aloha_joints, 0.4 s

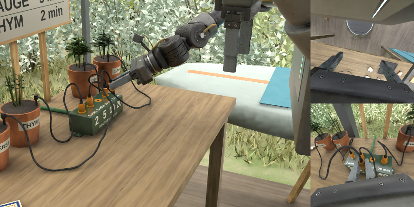R joints 81 62 -112 113 -1 -35 -88, 622 -322 130, 83 24 -51, 28 -96 0, 16. L joints 137 11 -80 141 -58 40 -130, 243 63 360, 0 0 -100, 12 99 0, 110. Torso joints 756. Camera 203 788 562, 23 -89 -39, -97 -26 2
[2.389, 0.184, -1.393, 2.462, -1.020, 0.703, -2.274, 1.00, 1.411, 1.083, -1.950, 1.964, -0.012, -0.605, -1.530, 0.15, 0.756]

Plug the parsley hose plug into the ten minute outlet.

[2.390, 0.184, -1.392, 2.462, -1.020, 0.705, -2.273, 1.00, 1.242, 0.947, -1.951, 1.796, 0.471, -0.799, -1.708, 0.00, 0.755]
